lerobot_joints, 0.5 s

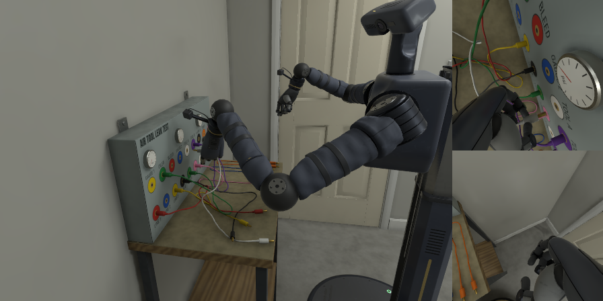R joints 55 70 -35 119 79 -96 91, 467 -303 1050, -8 52 -85, 70 -58 -42, 11, tips 17 28 106, 17 66 108, 6 43 74, -10 40 66, -22 39 60. L joints 54 32 -34 96 53 -94 158, 650 171 1016, 60 -67 -45, 8 -50 86, 1, tips 17 -35 105, 18 -57 107, 6 -45 62, -10 -43 55, -22 -42 50. Torso joints 682. Base. Camera 170 988 1369, 40 -85 -35, -91 -41 -5
{"right_j1.pos": 55.4, "right_j2.pos": 70.2, "right_j3.pos": -34.9, "right_j4.pos": 119.1, "right_j5.pos": 79.0, "right_j6.pos": -96.5, "right_j7.pos": 90.7, "right_grip.pos": 11, "right_thumb_x.pos": 17.5, "right_thumb_y.pos": 28.5, "right_thumb_z.pos": 106.5, "right_index_x.pos": 17.5, "right_index_y.pos": 65.5, "right_index_z.pos": 107.7, "right_middle_x.pos": 6.4, "right_middle_y.pos": 43.4, "right_middle_z.pos": 74.1, "right_ring_x.pos": -9.6, "right_ring_y.pos": 40.1, "right_ring_z.pos": 66.4, "right_little_x.pos": -21.6, "right_little_y.pos": 38.8, "right_little_z.pos": 59.6, "left_j1.pos": 54.3, "left_j2.pos": 32.4, "left_j3.pos": -33.9, "left_j4.pos": 95.5, "left_j5.pos": 53.2, "left_j6.pos": -94.2, "left_j7.pos": 158.2, "left_grip.pos": 1, "left_thumb_x.pos": 17.0, "left_thumb_y.pos": -35.1, "left_thumb_z.pos": 105.4, "left_index_x.pos": 18.4, "left_index_y.pos": -57.4, "left_index_z.pos": 107.5, "left_middle_x.pos": 6.5, "left_middle_y.pos": -45.3, "left_middle_z.pos": 61.6, "left_ring_x.pos": -9.9, "left_ring_y.pos": -43.5, "left_ring_z.pos": 55.1, "left_little_x.pos": -22.2, "left_little_y.pos": -42.1, "left_little_z.pos": 50.0, "t1.pos": 681.9, "forward.pos": 0.0, "left.pos": 0.0, "turn_left.pos": 0.0}

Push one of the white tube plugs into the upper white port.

{"right_j1.pos": 55.4, "right_j2.pos": 70.2, "right_j3.pos": -34.9, "right_j4.pos": 119.1, "right_j5.pos": 79.1, "right_j6.pos": -96.4, "right_j7.pos": 90.6, "right_grip.pos": 11, "right_thumb_x.pos": 17.4, "right_thumb_y.pos": 28.5, "right_thumb_z.pos": 106.5, "right_index_x.pos": 17.4, "right_index_y.pos": 65.2, "right_index_z.pos": 107.6, "right_middle_x.pos": 6.3, "right_middle_y.pos": 43.3, "right_middle_z.pos": 73.9, "right_ring_x.pos": -9.6, "right_ring_y.pos": 40.1, "right_ring_z.pos": 66.4, "right_little_x.pos": -21.4, "right_little_y.pos": 38.7, "right_little_z.pos": 59.6, "left_j1.pos": 54.4, "left_j2.pos": 31.7, "left_j3.pos": -33.9, "left_j4.pos": 94.6, "left_j5.pos": 51.9, "left_j6.pos": -93.6, "left_j7.pos": 159.8, "left_grip.pos": 1, "left_thumb_x.pos": 19.0, "left_thumb_y.pos": -46.2, "left_thumb_z.pos": 100.3, "left_index_x.pos": 20.4, "left_index_y.pos": -46.4, "left_index_z.pos": 101.5, "left_middle_x.pos": 6.5, "left_middle_y.pos": -44.8, "left_middle_z.pos": 62.0, "left_ring_x.pos": -10.0, "left_ring_y.pos": -43.8, "left_ring_z.pos": 55.6, "left_little_x.pos": -22.2, "left_little_y.pos": -42.1, "left_little_z.pos": 51.0, "t1.pos": 682.0, "forward.pos": 0.0, "left.pos": 0.0, "turn_left.pos": 0.0}
